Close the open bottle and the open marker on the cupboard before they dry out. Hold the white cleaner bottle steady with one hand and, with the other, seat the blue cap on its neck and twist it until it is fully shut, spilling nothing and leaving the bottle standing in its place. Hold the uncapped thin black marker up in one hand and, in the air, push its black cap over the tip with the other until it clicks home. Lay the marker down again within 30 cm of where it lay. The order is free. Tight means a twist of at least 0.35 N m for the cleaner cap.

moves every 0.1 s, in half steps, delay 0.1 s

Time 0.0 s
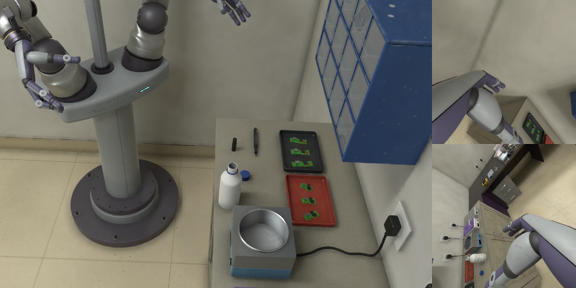C544 R416667470596526486473556421105t516488636i528615637m506616638r482616634 L525669573549542423438454436106t517512636i528385637m505384638r482384634

hold
Rm500498500
Rm500480500r501490502
Rm500458495r504459498
Rm500436476r506431479
Rm500440461r505431459
Rr503457464
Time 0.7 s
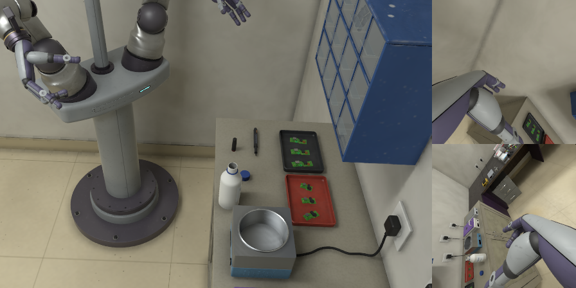C544 R416667470596526486473556421084t516488636i528615637m505562626r487562626 L525669573549542423438454436106t517512636i528385637m506384638r482384634

Rr501481473
Rr500494486
Rr500497492
Rm500500499 Lm500501500
Lm500519500r501510502
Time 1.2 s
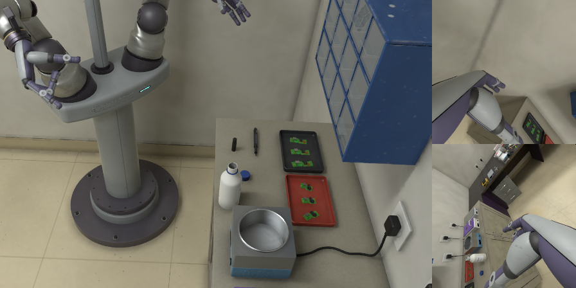C544 R416667470596526486473556421071t517488636i528615637m506536599r489531589 L525669573549542423438454436106t517512636i528385637m506384638r482384634

Lm500542495r504541499
Lm500565476r506569479
Li500501500m500560461r505570459
Lr503543463
hold
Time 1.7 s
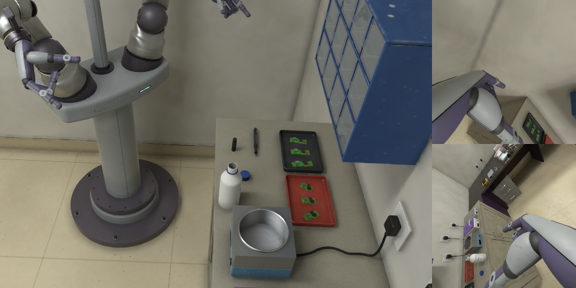C544 R416667470596526486473556421071t517488636i528615637m505536598r489531589 L525669573549542423438454436075t516512636i528386637m506456610r489459609

Lm500504494r500505490
Ri500499500 Li500501500r500504491
R510492501499498498500t500506501i499494501 L507498496500498500500t500494501i499509501
R528480503496492498500t500511501i499488501 L516494492500496500500t500489501i499514501
R543480504494486502500t500512501i499486501 L525500487499500491500t500487501i499514501
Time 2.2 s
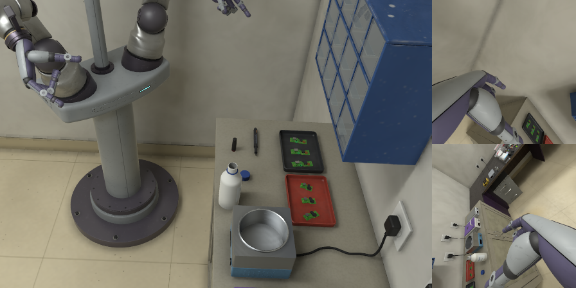C544 R418666471596525487475555421066t517491636i528611638m506536598r489531589 L526668572550542424439454435065t517509636i528391638m506464599r489469589

R548488505491482508500t500512500i499488500 L529512486499510477500t500488500i499512499
R554496506488480515500t500511500i499490500 L532522484499516469500t500490499i499511491
R561500506486478519500t500512500i499490500 L535528485499520469500t500490493i499511484
R565506506485476521500t500512500i499489500 L539532482502522473500t500489485i499512478
R568506506485474521500t500511500i499490500 L540534481502524477500t500487481i499511484
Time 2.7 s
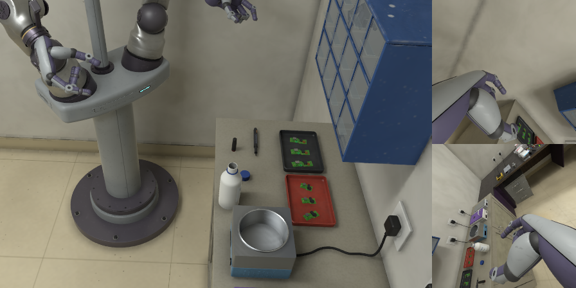C544 R432664472593536502484544412038t517509637i526592639m506536598r489531589 L535672568548530418423469444036t517490634i526412627m506464599r489470588

R569510508485474521500t500510500i499489500 L542536480503526482500t500489485i499511491
R569512508484474522500t500509500i499493500 L543538482504528488500t500490490i499510497
R571512507484476522500t500508500i500493500 L545538481506528494500t500491494i500506499
R571514507484476522500t500501500i500494499r500500499 L545540481506528498500t500499499i500502499
R570516510481476522500t501510498i499484497m500498496r500499496 L545540478508528502500t500495499i499507497m500501496r500501497
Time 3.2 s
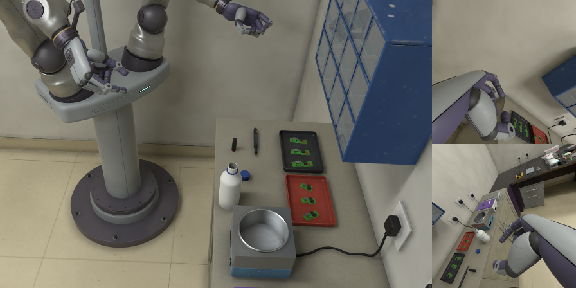C544 R451668475581557516498529404017t517524637i525579639m505536598r489531589 L546682562529529409408482465012t517473614i525427614m505464599r489470588

R570518510481476522500t500499500i500498500m500500501r500500499 L545538478509528503500t500497499i500502500m500500499r500499500
R570520510482478521500t500508499i499494499m500499498r500499498 L546538480513526506500t500495498i500503498m500500499r500500499
R572520508482478521500t499498501i500508501m500501502r500500502 L546540480515524509500t501491497i500506497m500502496r500501496
R572522508481478522500 L546540480515520512500t500499500i500498501m500500502r500500501
R570522510480478520500 L544540479514514515500t500502500
